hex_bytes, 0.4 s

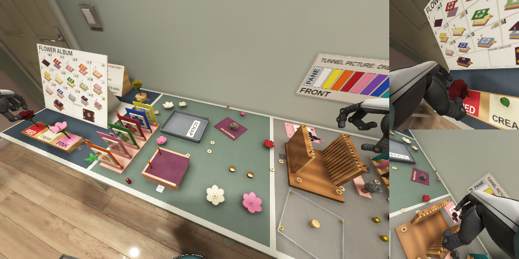R 396 266 232, 0 100 0, -3 0 100, 38, tips 15 11 114, 15 83 115, 6 44 74. L -674 357 426, 4 100 1, 41 -1 -91, 31, tips 16 -16 107, 16 -79 108, 6 -43 74. Base. Head 11 46. Camera 448, 0 72 69, 100 0 0

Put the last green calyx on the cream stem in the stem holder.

8008008008008008009B680080080080080080080080080080780177B800800800AE4800800800800800800800800800800800800800800
